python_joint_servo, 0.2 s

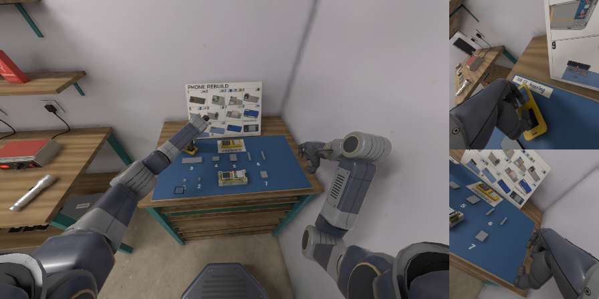R joints 31 32 -7 112 21 -109 -14, 469 -316 146, 0 1 -100, 100 6 0, 25, tips 16 19 107, 16 75 107, 6 43 74, -10 40 66, -21 39 59. L joints 5 66 -59 38 14 -88 90, 678 190 27, 0 0 -100, -48 -88 0, 3, tips 18 -33 107, 19 -58 108, 6 -44 69, -10 -40 61, -21 -40 55. Torso joints 565. Base. Camera 115 -2 607, 69 -1 -73, -2 -100 0
right.servo_j([0.537, 0.559, -0.119, 1.957, 0.365, -1.894, -0.244])
right.gripper.move(0.025)
right.move_thumb(0.016, 0.019, 0.107)
right.move_index(0.016, 0.075, 0.107)
right.move_middle(0.006, 0.043, 0.074)
right.move_ring(-0.010, 0.040, 0.066)
right.move_little(-0.021, 0.039, 0.059)
left.servo_j([0.081, 1.149, -1.027, 0.663, 0.248, -1.528, 1.571])
left.gripper.move(0.003)
left.move_thumb(0.018, -0.033, 0.107)
left.move_index(0.019, -0.058, 0.108)
left.move_middle(0.006, -0.044, 0.069)
left.move_ring(-0.010, -0.040, 0.061)
left.move_little(-0.021, -0.040, 0.055)
torso.move(0.565)
base.move(0.000, 0.000, 0.000)

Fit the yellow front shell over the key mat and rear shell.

right.servo_j([0.537, 0.560, -0.119, 1.958, 0.365, -1.896, -0.243])
right.move_middle(0.006, 0.043, 0.075)
right.move_little(-0.021, 0.039, 0.060)
left.servo_j([0.157, 1.139, -1.076, 0.846, 0.280, -1.568, 1.495])
left.gripper.move(0.000)
left.move_thumb(0.018, -0.035, 0.105)
left.move_index(0.019, -0.055, 0.106)
left.move_middle(0.006, -0.044, 0.067)
left.move_ring(-0.010, -0.041, 0.061)
left.move_little(-0.021, -0.041, 0.054)
